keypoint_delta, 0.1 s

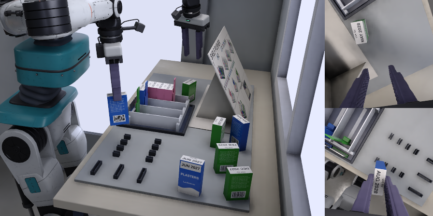R -113 464 1084, 9 100 1, 17 0 -98, 23. L 142 454 1502, 13 97 20, -82 -1 57, 44. Base. Camera 632, 2 42 91, 100 -5 0

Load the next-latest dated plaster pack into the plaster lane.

R490503542486499500510500518 L500513500503500502502499501 B500500500
